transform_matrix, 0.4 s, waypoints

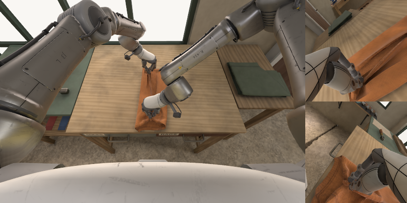R 404 7 846, 0 0 -100, 7 100 0, 0, tips 17 42 136, 28 54 136, 6 54 136, -12 52 131. L 715 22 833, 0 0 -100, 5 100 0, 0, tips 17 -44 134, 25 -50 134, 5 -53 136, -12 -52 132. Base. Head 0 59. Camera 125 -1 1445, 51 0 -86, 0 -100 0
right matrix: -0.997 0.073 0.002 0.404 0.073 0.997 0.000 0.007 -0.002 0.000 -1.000 0.846; gripper: 0.000; thumb: 0.017 0.042 0.136; index: 0.028 0.054 0.136; middle: 0.006 0.054 0.136; ring: -0.012 0.052 0.131
left matrix: -0.998 0.055 -0.003 0.715 0.055 0.998 0.004 0.022 0.004 0.004 -1.000 0.833; gripper: 0.000; thumb: 0.017 -0.044 0.134; index: 0.025 -0.050 0.134; middle: 0.005 -0.053 0.136; ring: -0.012 -0.052 0.132
base: 0.000 0.000 0.000
head: 0.001 1.028

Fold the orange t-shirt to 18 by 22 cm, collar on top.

right matrix: -0.997 0.074 -0.005 0.404 0.074 0.997 -0.002 0.002 0.005 -0.003 -1.000 0.838; thumb: 0.022 0.077 0.120; index: 0.020 0.037 0.128; middle: 0.005 0.045 0.131
left matrix: -0.999 0.051 -0.004 0.715 0.051 0.999 -0.004 0.018 0.004 -0.005 -1.000 0.828; thumb: 0.021 -0.073 0.121; index: 0.020 -0.036 0.127; middle: 0.006 -0.043 0.130; ring: -0.012 -0.052 0.131
head: 0.001 1.022
